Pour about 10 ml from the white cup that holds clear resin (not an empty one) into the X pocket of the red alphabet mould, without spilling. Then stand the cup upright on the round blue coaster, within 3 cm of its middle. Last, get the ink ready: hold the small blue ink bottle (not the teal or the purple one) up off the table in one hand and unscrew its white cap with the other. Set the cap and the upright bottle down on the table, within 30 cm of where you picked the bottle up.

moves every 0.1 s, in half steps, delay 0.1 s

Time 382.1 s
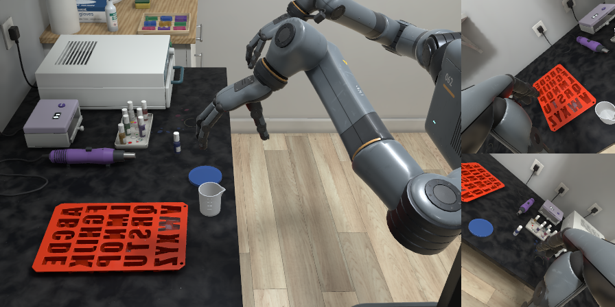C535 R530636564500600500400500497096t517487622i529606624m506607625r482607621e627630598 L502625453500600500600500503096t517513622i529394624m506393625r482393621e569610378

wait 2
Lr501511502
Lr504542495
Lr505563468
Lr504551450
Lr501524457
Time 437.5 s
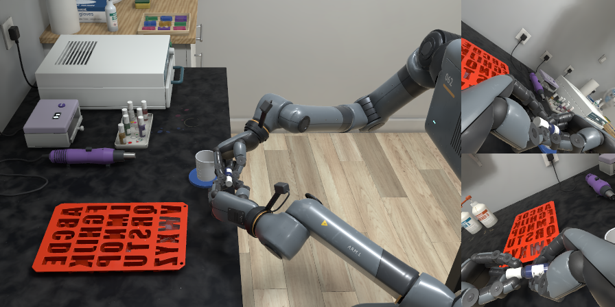C535 R499673478495550414404520517000t516538623i524553625m506544567r487542559e602672558 L500668470498516599600500502007t516469624i524443625m506447624r487460560e604668379

hold
Lr500499498
hold
hold
hold
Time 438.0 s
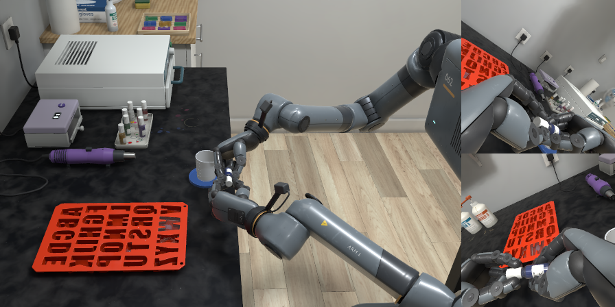C535 R499673478495550414404520517000t516538623i524553625m506544567r487542559e602672558 L500668470498516599600500502007t516469624i524443625m506447624r487458556e604668379

hold
Rt500502499i500498499r500499501
Rt500501500i500499500r500500501
Rt500499500i500501500r500501500
Rt500498500i500501500r500501499
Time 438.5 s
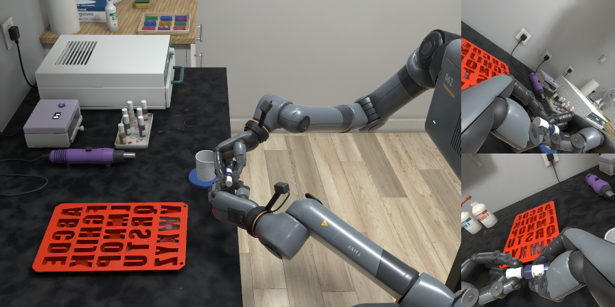C535 R499673478495550414404520517000t516538623i524553625m506544567r487542560e602672558 L500668470498516599600500502007t516469624i524443625m506447624r486458556e604668379

Rt500498500i500502500
Rt500497500i500503500
Rt501494500i501508500m500500502r500499502 Li499507498m500501500r500499500
Rt501488500i501513500m500499504r500498504
Rt501488500i501514500m500500505r500499505 Lt502491497i499507497m500502499
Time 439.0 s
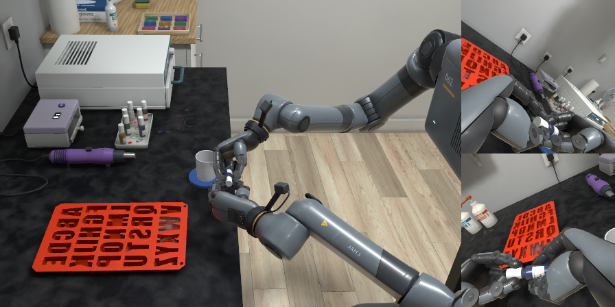C535 R499673478495550414404520517001t516533623i524557625m506544567r487542559e602672558 L500668470498516599600500502007t516469623i524443625m506446624r486458556e604668379

Rm500500503r500499505
Rm500500504
Rm500500504r500499502
Rm500501505r500500501 L500500500
Rm500501505r500500501 L500496494496500501500t502490498i499507498
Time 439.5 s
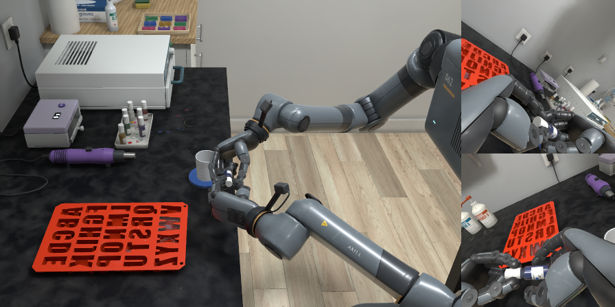C535 R499673478495550414404520517019t517522623i526571625m506544573r487540566e602672558 L500668470498516599600500502007t517469623i524444625m506446624r486457556e604668379

L500490487492500500500t502488497i499508497
R499498502m500500501 L497484474484502499500m500503499
R500498508m500499498 L497478468477504501500t501492498i499507498m500501500
R500498515 L495480474474510505500t501491498
R499500518 L494484486473516506500t501492498m500502499
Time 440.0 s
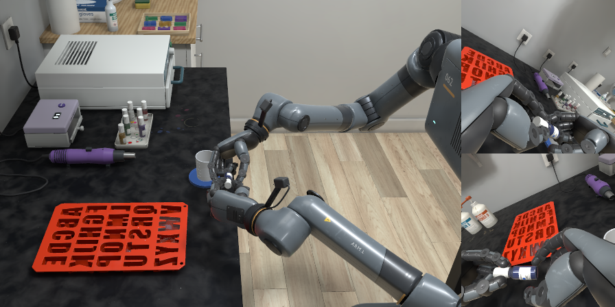C535 R499673479495550414404520517020t517521623i526571625m506544577r487540567e602672558 L500665465499527596600500500007t517468623i524443625m506446624r486457556e603664375

R497498518m500500499 L494488494472520508500
R494498513 L496492501472522510500
R494498506 L495494503472524508500
R492496500 L495494503472524508500
R490496497 L495492503472524508500
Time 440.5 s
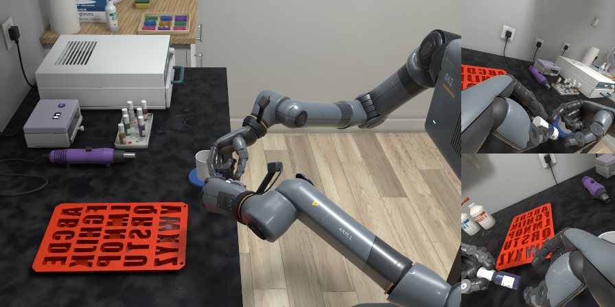C535 R498673482495550414404520517020t517521623i526571625m506544575r487540567e602671560 L499664463513552585598506481007t516468623i524443625m506446624r486457556e593653370

R493498496 L496492505472524508500t502492498i499508497
R495498496 L496494505474524509500t502490497
L496494505474524511500t502492498
R498500499 L498494506472524510500
L498494506472524508500
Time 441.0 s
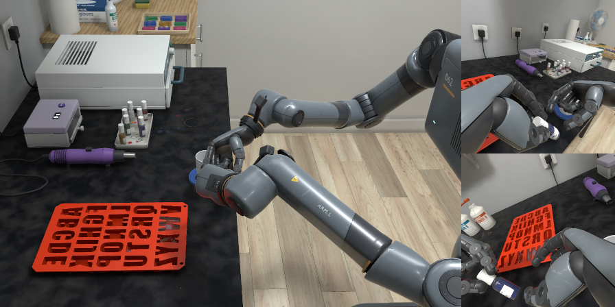C535 R496672482495550414404520517020t517521623i526571625m506544575r487540567e600671559 L498663463525573564590506458007t517468623i524444625m506446624r486457556e583645373

L496494505472524508500
L496496505474524511500
L498496506482526511500
L500498508488530511500
L500500508492532512500
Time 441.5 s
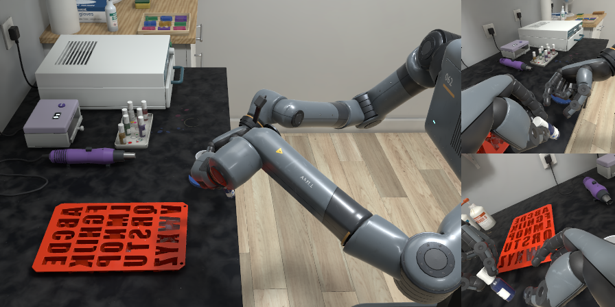C535 R496672482495550414404520517020t517521623i526571625m506544575r487540567e600671559 L497663464529587539578502437007t517469623i524444625m506446624r486457556e575637378

L500500508496534513500
L500500508498536514500
L500500506498534514500
L502500507498534514500
L502500507498536512500
